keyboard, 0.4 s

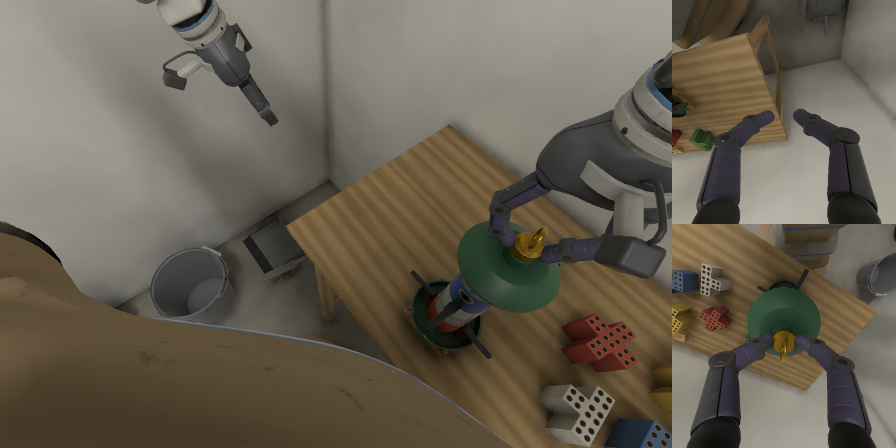R 192 280 137, 1 100 0, -88 1 47, 20, tips 0 -19 146, 0 18 146. L -115 359 425, 30 94 16, -45 0 89, 21, tips 0 19 146, 0 -19 146. Base. Head 23 60. Camera 591, 0 87 50, 100 0 0

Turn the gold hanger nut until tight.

R> z18 thumb 0 -23 5 index 0 28 6
